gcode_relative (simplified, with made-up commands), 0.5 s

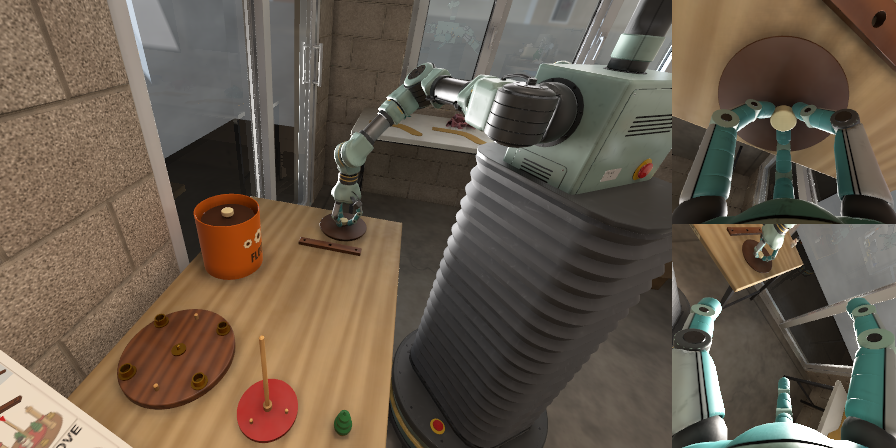R 417 -117 1102, 28 77 -57, 95 -13 29, 142, tips 0 -82 147, 71 41 147, -71 41 147. L 424 362 769, 0 0 -100, -46 89 0, 23, tips 0 19 146, 17 -10 146, -16 -10 146. Base. Camera -377 776 1366, 74 -36 -56, -39 -92 7

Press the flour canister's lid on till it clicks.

T2 G91 G1 X-0.4 Y14.2 Z71.2 A0.0 B0.0 C0.0 S7.9
T2 M100 (middle) -0.7 0.1 0.9
